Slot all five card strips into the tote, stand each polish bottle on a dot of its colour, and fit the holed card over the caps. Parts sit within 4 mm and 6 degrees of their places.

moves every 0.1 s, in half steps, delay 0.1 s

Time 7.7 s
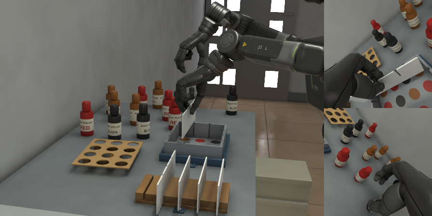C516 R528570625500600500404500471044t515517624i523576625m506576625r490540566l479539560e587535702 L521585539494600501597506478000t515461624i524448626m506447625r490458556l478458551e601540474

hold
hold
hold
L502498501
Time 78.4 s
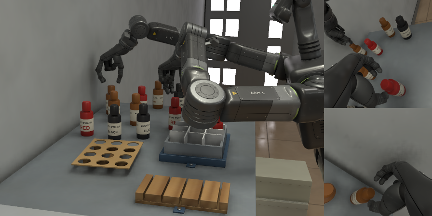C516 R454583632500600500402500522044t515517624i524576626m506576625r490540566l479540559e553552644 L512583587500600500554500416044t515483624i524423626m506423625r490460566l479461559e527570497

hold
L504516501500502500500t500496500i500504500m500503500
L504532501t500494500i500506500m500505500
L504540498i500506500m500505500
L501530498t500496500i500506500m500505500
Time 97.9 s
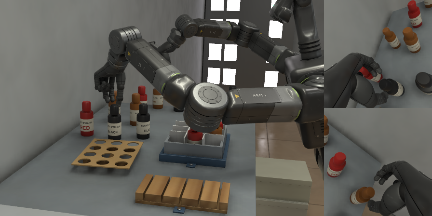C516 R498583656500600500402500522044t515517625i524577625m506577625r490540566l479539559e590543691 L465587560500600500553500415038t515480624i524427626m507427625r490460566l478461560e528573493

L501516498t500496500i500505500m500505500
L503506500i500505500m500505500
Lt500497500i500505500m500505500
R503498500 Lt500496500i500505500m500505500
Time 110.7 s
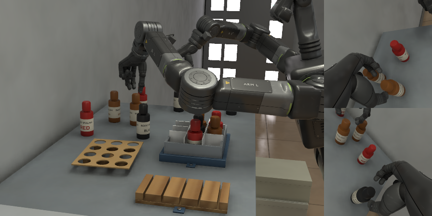C516 R519583646500600500400500496045t515517625i524576626m506576626r490540566l478539560e603546698 L479583599500600500553500416044t515483624i524424625m506424625r490459566l478460559e525566515

L502542497i500505500e499522492
L502534497t500496500i500505500m500505500e499516492
Lt500496500i500505500m500505500
L502508497i500505500m500505500
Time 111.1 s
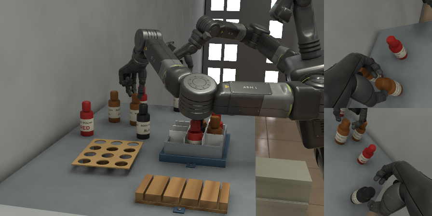C516 R519583646500600500400500496045t515517625i524576626m506576626r490540566l479539560e603546698 L479590599500600500553500415033t515478624i524430626m506429625r490459566l478460559e524570513

Lt500496500i500506500m500505500
Lt500496500i500506500m500505500
Lt500496500i500506500m500505500
L501494498t500501500i500506500m500501500
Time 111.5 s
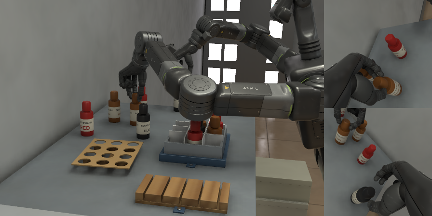C516 R519583646500600500400500496045t515517625i524576626m506576626r490540566l478539560e603546698 L479590599500600500553500415023t515474625i524437626m506436626r490459566l478460559e524570513

L501478498t500491498i499504498m500504498r500500499
L502456497t502480494i498507496m499508496r500500497l501500498
L503416495t502476492i498508496m499509496
R502496497 L506388487t502478493i498510497r500500497l501500497
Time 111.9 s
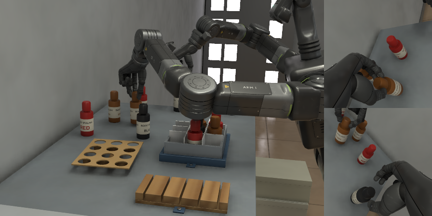C516 R519583646500600500400500496045t515517625i524576626m506576626r490540566l479539560e603546698 L479584599500600500553500416019t515472624i524438625m506437625r490459563l479460558e525566514

L516374467t502477493i498512497m500511496r500500497
L526382440t502477492i498513496m500511495l500500498e511440471
L537410406r500500497l500500498e511462429
L548440380l500499498
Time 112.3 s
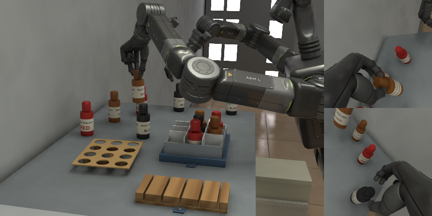C516 R519583646500600500400500496045t515517625i524576626m506576626r490540566l479539560e603546698 L482564592500600500553500415019t515472624i524438625m506437625r490460561l479460555e526555510

L555472363
L556488358r500499498l500499498
L558496355
L560498356
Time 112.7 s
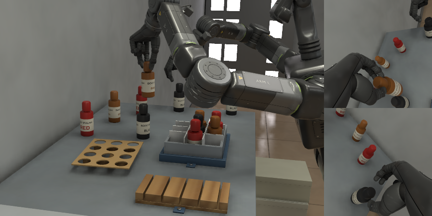C516 R519583646500600500400500496045t515517625i524576626m506576626r490540566l479539560e603546698 L494559564499600500554501416019t515472624i524438625m506437625r490459558l478459552e531558487

L559500358r499499498l500499498e554524382
L559502358
L555502363
L553510373
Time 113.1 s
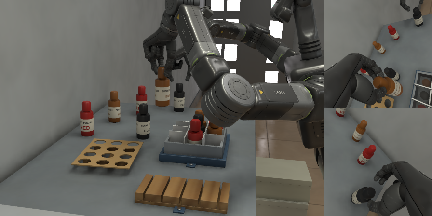C516 R519583645500600500400500496045t515517625i524576626m506576626r490540566l479539560e603546698 L504559541499600500554501416019t515472624i524438625m506437625r490458556l478458551e543563465

L539526403
L527542438
L514548470
L506544487
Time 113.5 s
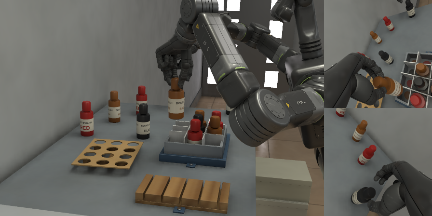C516 R519583645500600500400500496045t515517625i524576626m506576626r490540566l479539560e603546698 L511564524500600500554500416019t515472624i524438625m506437625r490458556l478458551e554568453

L502526497
L503510500
hold
hold
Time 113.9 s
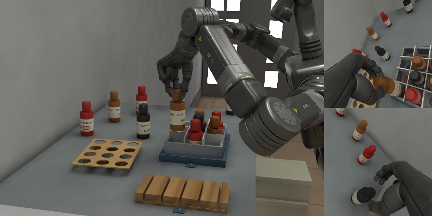C516 R519583645500600500400500496045t515517625i524576626m506576626r490540566l479539560e603546698 L511569523500600500553500415019t515472624i524438625m506437625r490458556l478458551e556569452

hold
hold
L500498503
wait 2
Lt501477492m500511496r500499500
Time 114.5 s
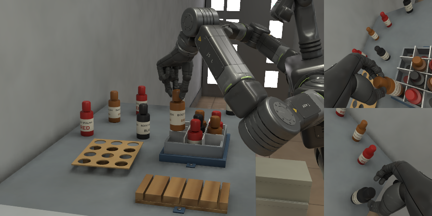C516 R519583645500600500400500496045t515517625i524576626m506576626r490540566l479539560e603546698 L511569523500600500553500415019t515472624i524438625m506437625r490458556l478458551e556569452

hold
hold
R503518500t500506500i500494500m500494500 L506506499501500506500
R501536498 L508518499501500508500
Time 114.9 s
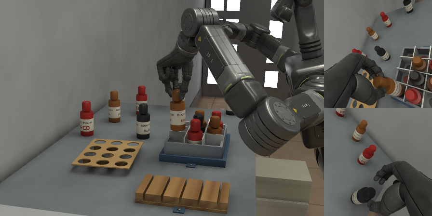C516 R519583645500600500400500496042t515518625i524575626m506575626r490540566l479539560e603546698 L511570523499600500553500415019t515471624i524438625m506436625r490457556l478458551e556570452

R503542500t500505500i500494500m500494500 L508534499
R503532500t500505500i500493500m500494500 L504548501
R503518500t500505500i500494500m500494500 L502566501
Rt500505500i500493500m500494500 L503576500
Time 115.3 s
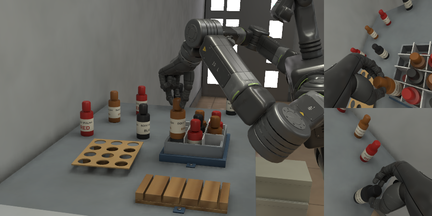C516 R519590645500600500400500496026t515525625i524566626m506566626r490540566l479539560e603549699 L512579523497600500553502415019t515471624i524438625m506436625r490457556l478458551e561573448

Rt500505500i500493500m500494500 L503566500
Rt500501500i500493500m500499500 L503548500
Rt501510497i499495498m500495498r500500499l500500499 L502524501
Rt502521494i498492497m500491496r500500497l500500497
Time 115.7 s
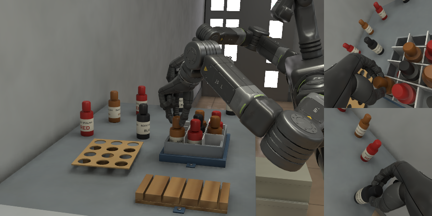C516 R519591645500600500400500496021t515526625i525561626m506563626r490540565l478539559e603549699 L512589523497600501553502416019t515471624i524438625m506436625r490457556l478458551e566575445

R502498501t503522494i498493497l501500497
Rt502519494i498492497r500500497
Rm499491496r500500497l501501498
Rl501501498
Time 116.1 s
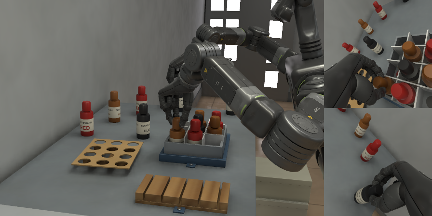C516 R519591645500600500400500496020t515528624i524562626m506564626r490540562l479540556e603549699 L512589523497600500553502415019t515471624i524438625m506436625r490457556l478458551e566575445

Rr500500497l500500498
R500498503l500500498
Rr500501497l500500498
R502498504
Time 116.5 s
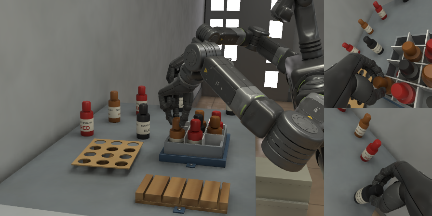C516 R519591645500600500400500496020t515528624i524562626m506564626r490540558l479540553e603549699 L512589523497600500553502415019t515471624i524438625m506436625r490457556l478458551e566575445

Rr500501498l500501498
hold
hold
R501480498r499501499l500501499 Lt501488497i499507498m500506498
R503458492500498500500 L501494498t500499500i500501500m500501500
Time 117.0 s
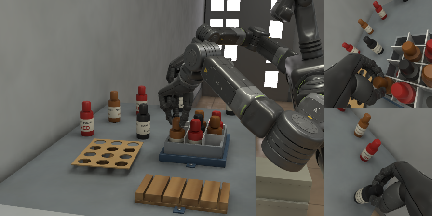C516 R519591646500600500400500496020t515528624i524562626m506564626r490541557l478541551e603549699 L512589523497600500553502415019t515472624i524438625m506436625r490457556l478458551e566575445

R508430471500494500500i498491497m500490496r500502499 L503482500t500501500i500499500m500499500
R516420443500490500500t501517495m500491496e482456477 L502464501t500501500i500498500m500498500e487488508
R525430405500484500500t501520494i498490497m500490496e467450467 L498442503t500501500i500498500m500498500
R532456375500480500500t501523493i498489496m500489495e457450460 L490430507500498500500t500502500i500497500m500497500
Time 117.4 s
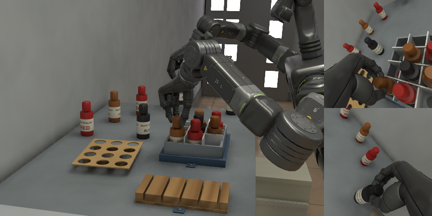C516 R520579639500600500400500492020t515528624i524562626m506564625r490543556l478542551e600542695 L512585523497600500553502415024t515474624i525436626m506434626r490457556l478458551e564573446

R536480359500478500500t502525491i498488495m500487494e447454453 L465448525500492500500t500507500i500490500m500492500r500500503l500501503
R537484355500476500500 L436470545500486500500t500509500i499489500m500490500r500501504
R538486356500476500500i498488496 L411490564498480499500t500506500r500502507l501502506
R538486356500476500500 L395496575500476497500l501501503
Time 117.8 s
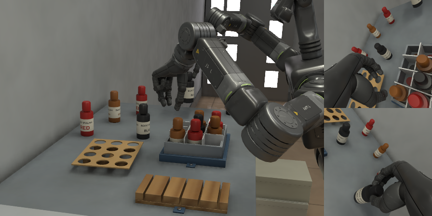C516 R528574609500600501403500475019t515528624i524561625m506564625r490543556l478542551e589533685 L501577530497600500560502420042t515482624i524425626m506424626r490459560l478460554e551572456

R538486356497476500500e441456421 L386498581500474500500r500499503l500500503
R538484356497476500500e443454411 L382498583500474500500r500500502l500500502e427484600
R538484356499476502500e446458403 L383498582500474500500r500500502e436478604
R538484356500476500500e446464396 L383496582500474500500r500501502e443474609
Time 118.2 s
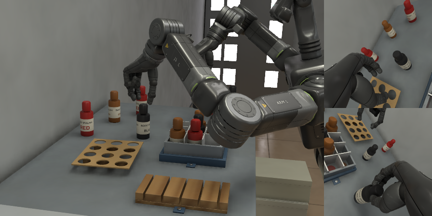C516 R535572582500600500408500461019t515528624i524562625m506564625r490543556l478542551e579525669 L479577545500600500572500431044t515483624i524424626m506423626r490459564l478460558e536569475

R538486360498478499500e452470395 L383498582500474503500l501500501
R534486372498480499500e463476400 L386498581500474503500
R527490404497484500500 L391498577500476503500
R519492435499488502500 L399500573500476500500l500501501
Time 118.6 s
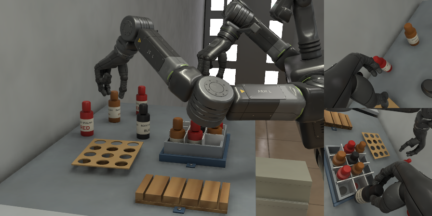C516 R541570560501600501414501450019t515528624i524562625m506564625r490543556l478542551e572519649 L459577557500600500581500442044t515483624i524424626m506423626r490460566l479460559e527563497

R510494468 L411502564499480502500
R506494487 L427508554499484502500
R504496498 L451520534500488503500
L477530515
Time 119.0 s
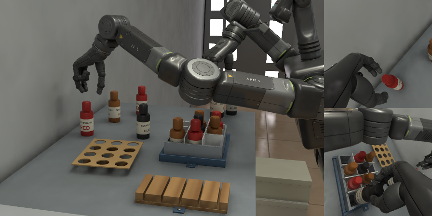C516 R543569553500600500415500447019t515528624i524562625m506564625r490543556l478542551e571519646 L443578569501600500588499452044t515483624i524424626m506423626r490460566l479461560e526557520

L492530501
hold
hold
L504498501
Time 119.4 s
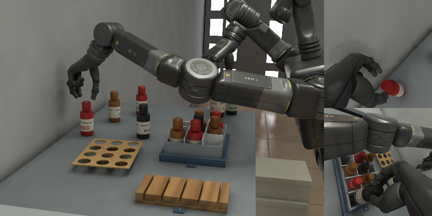C516 R543569553500600500415500447019t515528624i524562625m506564625r490543556l478542551e571519646 L441583569500600500589500454044t515483624i524424626m506423626r490460566l479461560e525560519

hold
hold
hold
R502500501 L503502502i500502499m500502499
R506510499500500503500 L504516501t500495500i500506499m500506499
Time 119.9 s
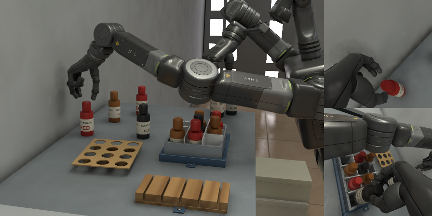C516 R543569553500600500415500447019t515528624i524562625m506564625r490543556l478542551e571519646 L441583569500600500589500454044t515483624i524424626m506423626r490460566l479461560e525560519

R508522499 L504534501i500505500m500505500
R507538497500500503500 L503540500t500495500i500504500m500505500
R503550500 L503532500t500496500i500504500m500505500
R502566501 L502516501t500496500i500504500m500505500
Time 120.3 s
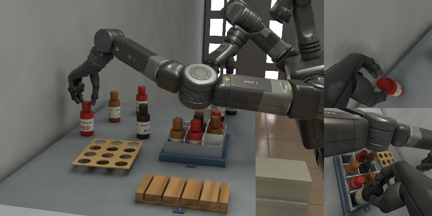C516 R544576553498600500415499447019t515528624i524562625m506564625r490543556l478542551e569520645 L441590569500600500589500454031t515477624i524431625m506431625r490460566l479461560e525565517

R503574502 L504504501t500496500i500504500m500505500
R504566501e483518493 Lt500496500i500504500m500505500
R504548501 Lt500495500i500504500m500505500
R503524500 Lt500501500i500504500m499500500
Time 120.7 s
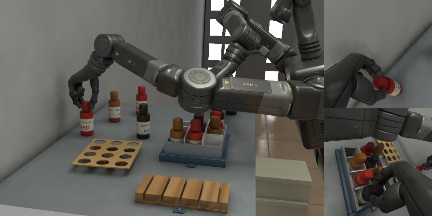C516 R544588553499600500415499447019t515528624i524562625m506564625r490543556l478542551e566524644 L441591569500600500589500454023t515474625i524435625m506436625r490460566l479461560e525565516

Li500505500m500499500
Lt501492498i500502499m500504498
Lt502481495i499505498m500508497r500500498l501499498
Lr500500497
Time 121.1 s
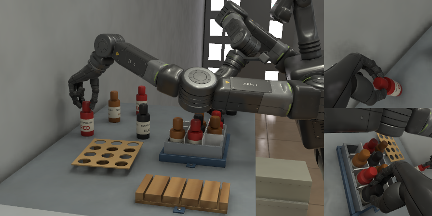C516 R544590553498600500416499447019t515528624i524561625m506564625r490543556l478542551e566524643 L441591569500600500589500454021t515474624i524438625m506437625r490460566l479461560e525565516

Rt501512497i499494498m499493497 L502488501t502481495i498508498m500509497r500500497l501500497
Rt501500500i500499500m500499500 L504470501r500500497l500500498
R502488504t500499500i500501500m500501500 L516444494499504502500i499509497m500510496r500500497l500500498
R503472502t500499500i500502500m501502500 L540420484499508502500r500500497l500500498e503466468
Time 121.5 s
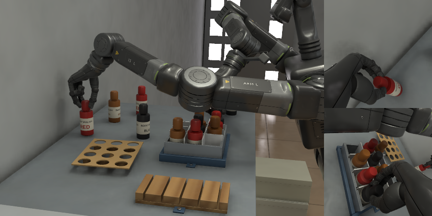C516 R544590553499600500416499447022t515526624i524562626m506564626r490543556l478542551e566524644 L442587569500600500588500453020t516472624i524437625m507437625r490460561l479460556e525563517

R501444506t500499500i500502500m500502500 L569418468500514500500t501480494i498510497m499511496r500500497l501499498
R497416508t500498500i500503500m500502500 L596442455500518500500t501477492i498511496m499512495l501499498
R486400520500504500500t500493500i500510500m500508500r500499504l500499503 L614470446501522498500t502475491i498512496m499513494r500499497l500499498
R466406547500510500500t500492500i500512500m500510500 L626484440500526497500l500500498
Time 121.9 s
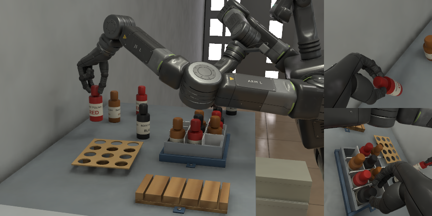C516 R542576554498600500415499447030t515523624i524567626m506569626r490543557l478542551e570520647 L457575562499600500583501444019t515471624i524437625m506437625r490459558l479459553e527563499

R446424577500514500500r500498507l501498506 L631484436500528497500l500499498e532526383
R427462603500518500500l500499503e520516568 L637482435498528499500e540520388
R419496611500520500500r499501503l500500503e515528569 L638484436501528498500r500499499l500499499e546516398
R414518618500522500500r500500502l500500502e510536566 L639482435500530497500e551516404
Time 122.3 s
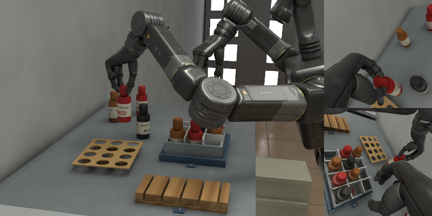C516 R532567568499600500411499455044t515517624i524576626m506576626r490541563l478540556e574522658 L479573552499600500573501432019t515471624i524437625m506437625r490459557l479458551e534567478

R413526620500524500500r500500502e508542562 L637484435500530497500e554512410
R414528618500524500500r500499502e506542553 L630484438500528497500r499498500
R414530618500522500500l501500501e506540546 L617486446500524497500
R414530618500522500500 L592488457500518497500
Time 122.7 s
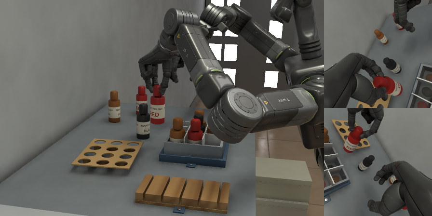C516 R515572590499600500405499469044t515517624i524576626m506576626r490541565l478540558e575530669 L504571540499600500560501420019t515471624i524437625m506437625r490457556l478458551e545568462

R415528616500522500500l500499501 L560492474500512497500
R414526615500522500500l500499501 L530494489501508498500
R412528617500522500500
R419528611500522500500
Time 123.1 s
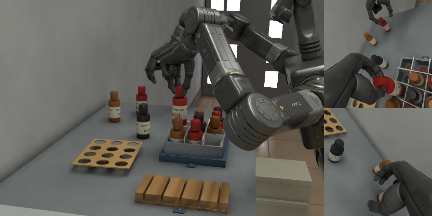C516 R495579614500600500401500484044t515517624i524576626m506576626r490540566l478539560e575537675 L514570535500600500553500415019t515471624i524437625m506437625r490457556l478458551e549569458

R427524603500520500500
R446516577502514501500e491514499
R465510549500510503500e492508497
R485502521 L503496500
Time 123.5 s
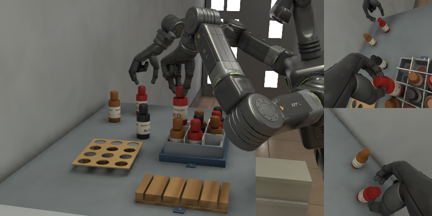C516 R483582629500600500400500495044t515517624i524576626m506576626r490540566l478539560e573541675 L514569535500600500553500415019t515471624i524437625m506437625r490457556l478458551e549569458

R497502508
R500498503500500500500
hold
hold
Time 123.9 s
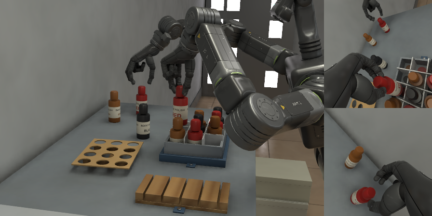C516 R482583630500600500400500496044t515517624i524576626m506576626r490540566l478539560e573542675 L514570535500600500553500415019t515471624i524437625m506437625r490457556l478458551e549569458

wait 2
R504516498t500504500i500495500m500495500 L504506501500500503500
R504534498t500505500i500494500m500494500 L506518499502500504500
R503542500t500505500i500494500m500494500 L506536499
R502532501t500504500i500494500m500494500 L503548500
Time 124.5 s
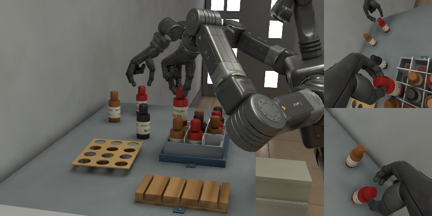C516 R483587630500600500400500496036t515521624i524571626m506571626r490540566l478539560e573544676 L514572535499600501553502415019t515471624i524437625m506437625r490457556l478458551e551570456

R503518500t500504500i500494500m500494500 L503564500
Rt500504500i500494500m500494500 L503574500
Rt500504500i500494500m500494500 L503568500
Rt500504500i500494500m500494500 L503548500
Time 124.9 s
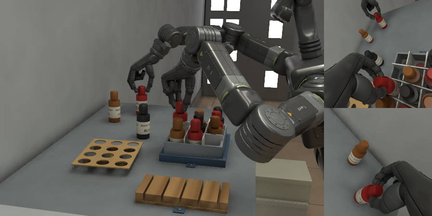C516 R483591630500600500400500496024t515525624i524564626m506565626r490540566l478539560e572545677 L514585535499600501553502415019t515471624i524437625m506437625r490457556l478458551e556575452

Rt500499500i499494500m500500499 L502524501
Rt501507499i499497499m500496498
Rt502518495i498494497m499492496r500500498l501501498
Rt502522494i499493497m499491497r500500497
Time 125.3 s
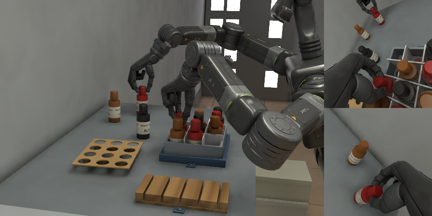C516 R483591630500600500400500496021t515526625i524561626m506562625r490540565l479539559e572545677 L514590535498600501553502415019t515471624i524437625m506437625r490457556l478458551e557576451

Rt502520494i499492497r500500497l501500497
R502488501t501520494i498490496m500490496r500500497l500500498 Lt500487496i499506498m500507497
R502472501r500500497l500500498 Lt499500500i500501500m500501500
R510448490500498500500i498489497m500489496r500500497l500500498 L503488502t500501500i500499500m500499500
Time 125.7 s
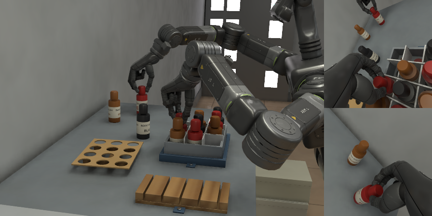C516 R483590630500600500400500496020t515527624i524561625m506562625r490540562l479540556e572544676 L514590535498600501553502415020t515472624i524437625m506437625r490457556l478458551e557576451

R521424471500494500500t502521494r500500497l501501498 L504472501t500501500i500498500m500498500
R539424442500488500500t502522493i498489496m500488495l501501498 L502446497500496500500t501501500i500497500m500498500
R557442413500482500500t503525492i498488496m500487495r500501497l500501498 L499416487500492500500t500502500i500497500m500497500
R571466393500478500500t503526491i498487495m499487494l500500498e506468485 L491410467500478500500t500507500i500492500m500492500r500502503l500501503
